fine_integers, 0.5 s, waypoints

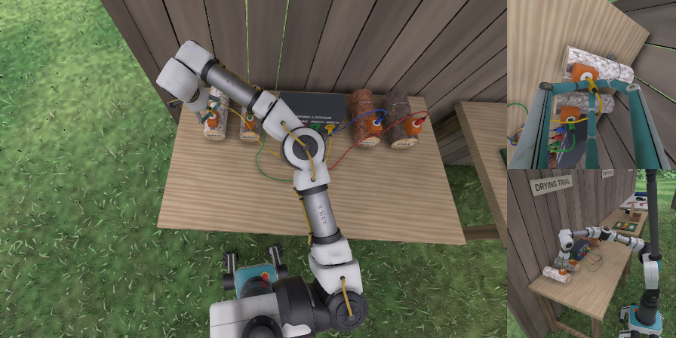R 768 79 166, 36 -14 -92, 85 -34 39, 10, tips 0 -11 198, 10 7 199, -9 6 199. Base. Camera 241 -12 846, 35 -5 -93, -15 -99 0
76772,7923,16587,23146,15637,3220,1043,0,-1124,19779,1041,681,19916,-919,634,19889,0,0,0

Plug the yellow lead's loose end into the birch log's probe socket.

76669,7971,14678,23219,15538,3196,7228,0,2954,17666,-4195,-2424,16251,4218,-2440,16220,-1,-7,2
